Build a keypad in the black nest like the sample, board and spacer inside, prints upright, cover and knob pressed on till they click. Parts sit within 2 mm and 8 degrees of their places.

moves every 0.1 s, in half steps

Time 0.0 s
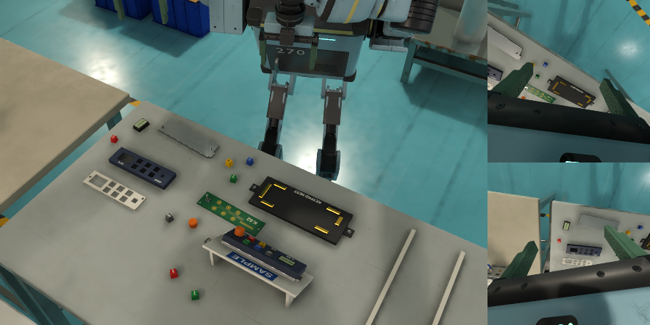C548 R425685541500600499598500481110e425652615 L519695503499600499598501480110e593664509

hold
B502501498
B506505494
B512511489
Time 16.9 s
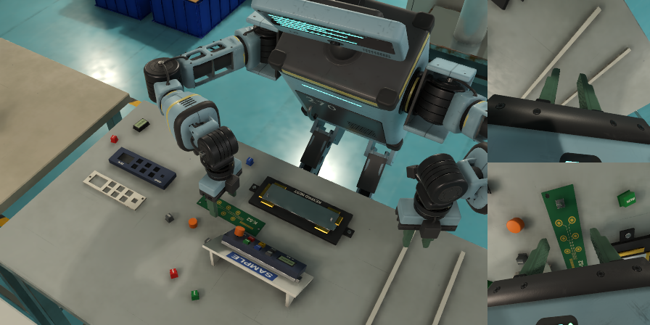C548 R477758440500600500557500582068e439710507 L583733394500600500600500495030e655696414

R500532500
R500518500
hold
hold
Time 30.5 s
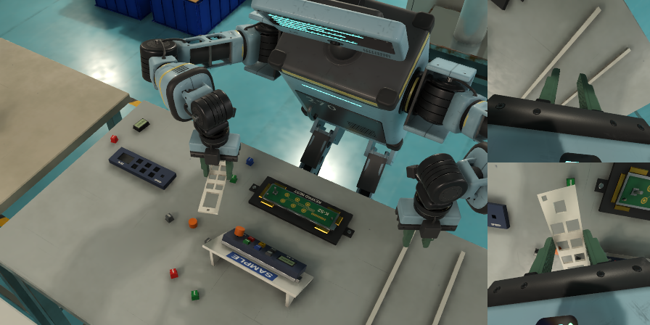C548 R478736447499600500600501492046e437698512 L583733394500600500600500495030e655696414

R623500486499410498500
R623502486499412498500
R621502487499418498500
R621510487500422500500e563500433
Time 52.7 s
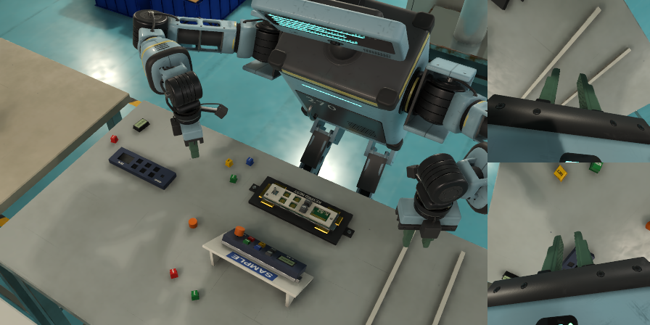C548 R454745476501600500522499402020e427697546 L583733394500600500600500495030e655696414

R390496553501538502500e496512582
R389496551501536502500
R391494550500534500500
R388496554500534500500
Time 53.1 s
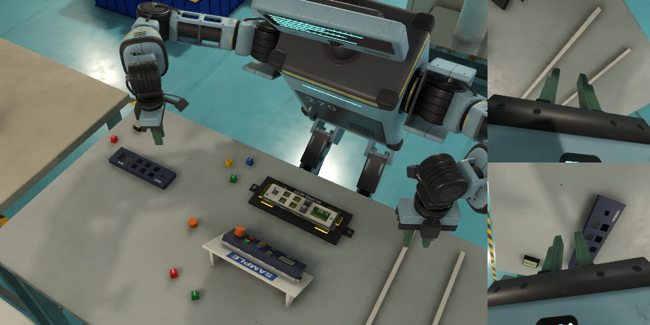C548 R430744488501600499495499400020e427701563 L583733394500600500600500495030e655696414

R388496554501532502500
R390496553501532502500
R391498550501528502500e505506529
R391500550501524502500e504500518
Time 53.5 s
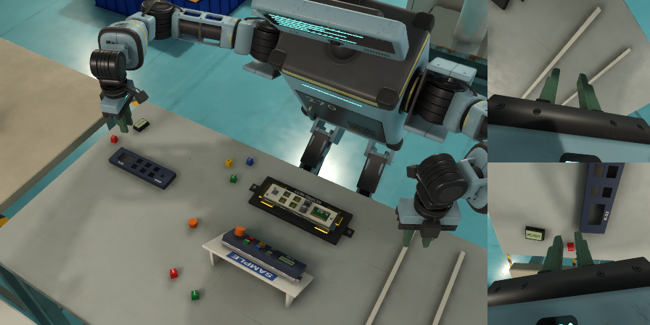C548 R405743500501600499472500404020e428704571 L583733394500600500600500495030e655696414

R407510542501520502500
R442526527501512502500
R472526512501506502500
R490512503
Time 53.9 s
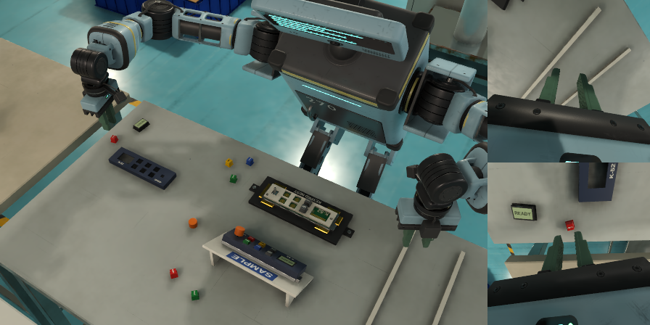C548 R394748505501600500464500407020e428705573 L583733394500600500600500495030e655696414

hold
hold
hold
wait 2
R501500497
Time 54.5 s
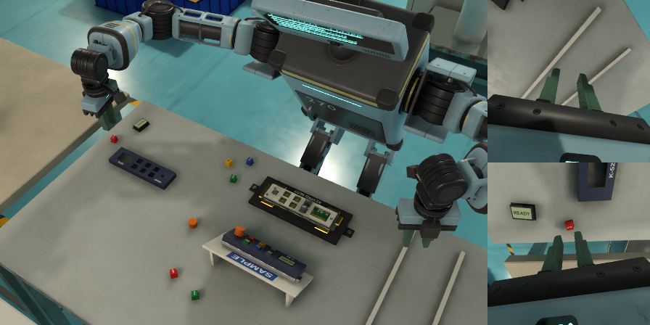C548 R394748505500600500464500407020e428705573 L583733394500600500600500495030e655696414

hold
hold
hold
R502522499500498500510
R504542498500496500500
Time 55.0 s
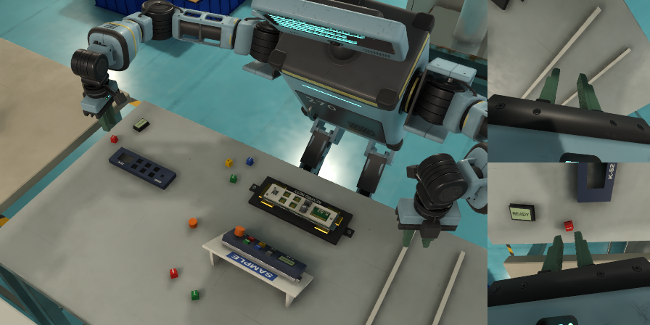C548 R394749505500600500465500406024e428706573 L583733394500600500600500495030e655696414

R502546499
R499540498499498498500
R500534500
R501528502
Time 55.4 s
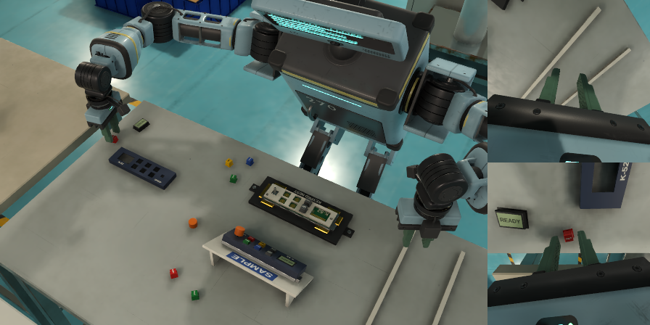C548 R395758504501600500467500406030e428708574 L583733394500600500600500495030e655696414

R500516500
R500506500
hold
hold
